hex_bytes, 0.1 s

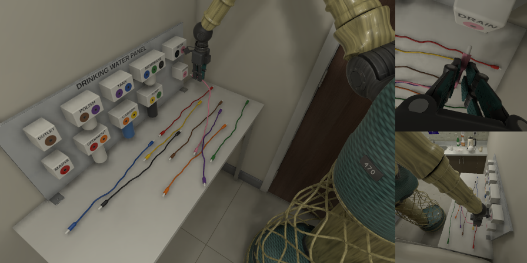R 32 691 1049, -4 100 4, 54 -1 84, 13. Base. Camera 867, 3 72 69, 100 -4 0

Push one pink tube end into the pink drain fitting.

80B808810800800800FFF800800800
